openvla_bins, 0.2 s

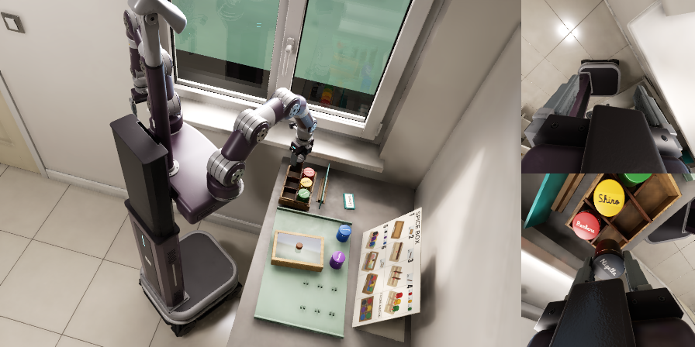R 168 -63 1898, -9 63 77, -77 45 -45, 50. L -508 -281 1909, -9 63 77, 87 -33 37, 94. Base. Camera 1544, 9 -63 -77

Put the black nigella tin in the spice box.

127 128 128 128 128 128 109 128 128 128 128 128 128 255 128 128 128
